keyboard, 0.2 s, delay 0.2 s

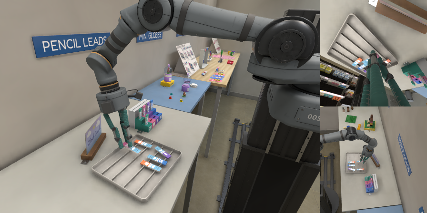R -103 413 555, 25 96 -11, -81 27 52, 23. Base. Camera 1293, 2 43 90, 100 -5 0

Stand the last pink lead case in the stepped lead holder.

> d18 r9 w28 i4 q1 j5 x4
